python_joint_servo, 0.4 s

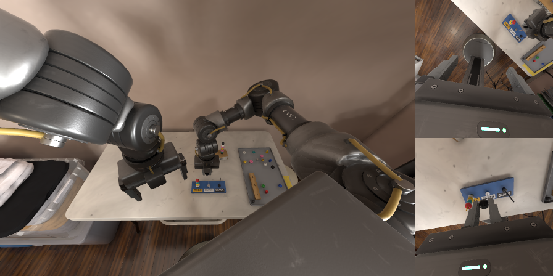R joints 83 29 -111 111 -69 -15 18, 435 -204 142, 0 0 -100, -45 -89 0, 20. L joints 144 -6 -114 126 -35 27 -136, 317 -10 430, 0 0 -100, 0 -100 0, 110. Torso joints 824. Base. Camera 121 -38 780, 60 -32 -73, -47 -88 0
right.servo_j([1.442, 0.508, -1.939, 1.943, -1.205, -0.259, 0.306])
right.gripper.move(0.020)
left.servo_j([2.508, -0.111, -1.990, 2.197, -0.605, 0.478, -2.365])
left.gripper.move(0.110)
torso.move(0.824)
base.move(0.000, 0.000, 0.000)

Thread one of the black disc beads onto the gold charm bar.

right.servo_j([1.438, 0.368, -1.929, 1.872, -1.215, -0.238, 0.381])
right.gripper.move(0.000)
left.servo_j([2.509, -0.112, -1.989, 2.196, -0.605, 0.479, -2.364])
